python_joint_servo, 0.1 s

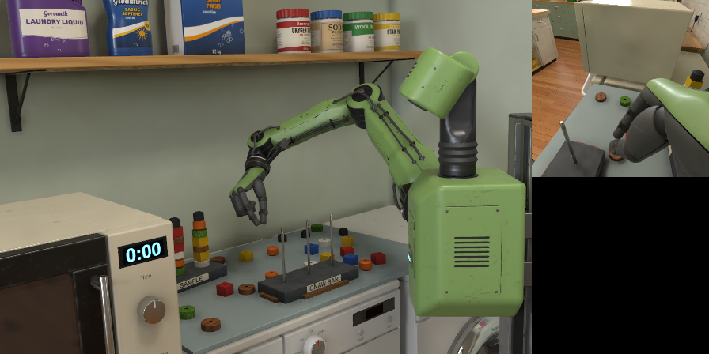R joints -23 128 89 66 123, 448 -310 174, -34 37 -87, 72 70 2, 0, tips 15 37 124, 16 56 126, 6 44 74, -10 40 66. Torso joints 553. Base. Camera 254 1042 508, 12 -98 -17, -99 -12 -5
arm.servo_j([-0.408, 2.236, 1.554, 1.156, 2.150])
arm.gripper.move(0.000)
arm.move_thumb(0.015, 0.037, 0.124)
arm.move_index(0.016, 0.056, 0.126)
arm.move_middle(0.006, 0.044, 0.074)
arm.move_ring(-0.010, 0.040, 0.066)
torso.move(0.553)
base.move(0.000, 0.000, 0.000)

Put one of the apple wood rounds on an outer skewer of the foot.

arm.servo_j([-0.439, 2.248, 1.562, 1.135, 2.074])
arm.gripper.move(0.015)
arm.move_thumb(0.015, 0.022, 0.124)
arm.move_index(0.015, 0.071, 0.125)
